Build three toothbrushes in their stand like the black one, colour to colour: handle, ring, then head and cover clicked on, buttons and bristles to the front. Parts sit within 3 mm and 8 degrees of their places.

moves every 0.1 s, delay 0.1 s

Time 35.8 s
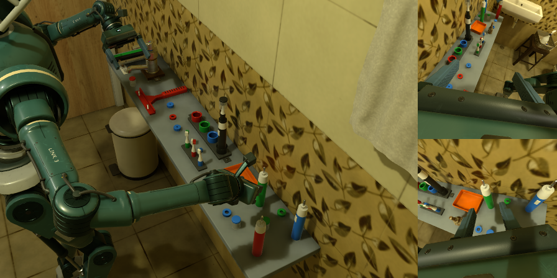C542 R529711435543564564583500444048e435660374 L436687553552555434422498437110e342691604

R511507507500494500500e511523514 L502507521502483501500
R506504505e506515509 L501507523502482502500
L501506523502482502500
L500507523502481502500
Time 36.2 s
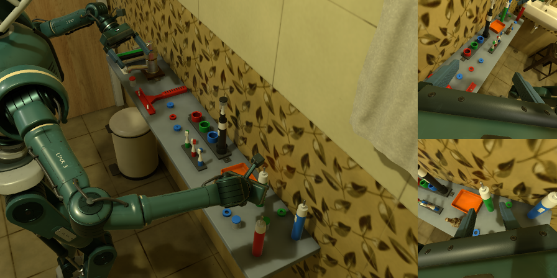C542 R532714438538564567587500450048e440669379 L437690561563558448437499422110e335690605

L500508523502481502500
L501507523502482502500
L500507523502482503500
L500507522501482503500
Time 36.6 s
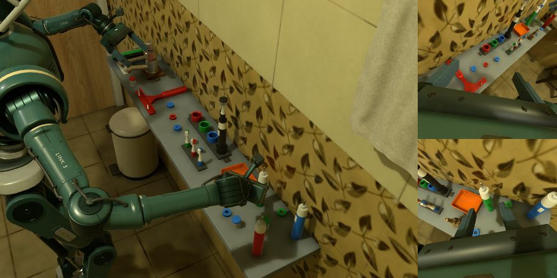C542 R532713438538564566587500450048e440669379 L437693572574561472465499406110e329687606

L500506520501484502500
L499504515501488502500
L499503510501492501500
hold
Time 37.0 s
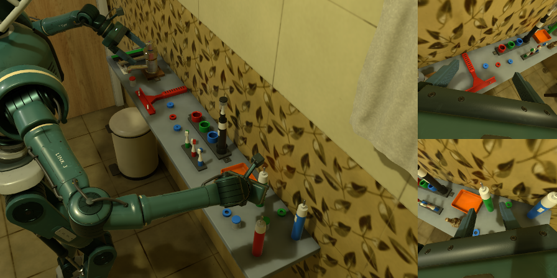C542 R532713438538564566587500450048e440669379 L437695580576564489486500401110e327687605

hold
hold
hold
Re499504501
hold
